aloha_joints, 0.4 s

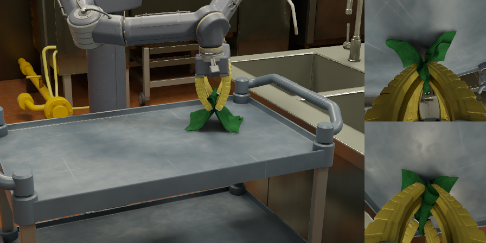R joints 63 33 -60 72 101 -112 -55, 716 -294 901, 7 4 -100, -83 -55 -8, 3. L joints 85 -5 -109 69 -120 48 -167, 678 -235 912, 34 -43 -84, 84 53 8, 4. Camera 1636 -1638 1466, -57 74 -35, 79 61 1
[1.477, -0.085, -1.901, 1.196, -2.089, 0.839, -2.908, 0.04, 1.104, 0.580, -1.046, 1.258, 1.757, -1.954, -0.964, 0.02]

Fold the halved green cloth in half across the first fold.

[1.576, -0.065, -1.885, 1.230, -2.087, 0.909, -2.947, 0.05, 1.183, 0.573, -1.025, 1.266, 1.809, -1.980, -0.938, 0.05]
